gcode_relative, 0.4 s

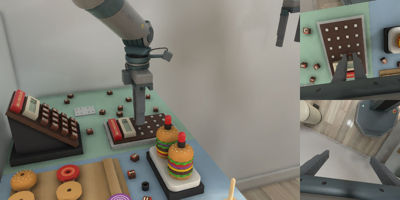R 317 -307 201, 0 0 -100, 0 100 0, 128. L 353 413 54, 0 0 -100, -95 31 0, 17. Base. Camera -257 807 460, 74 -52 -43, -58 -81 0

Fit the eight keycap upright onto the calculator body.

T2 G91 G1 X-0.4 Y0.5 Z-26.0 A0.4 B-0.2 C-0.5 S0.2
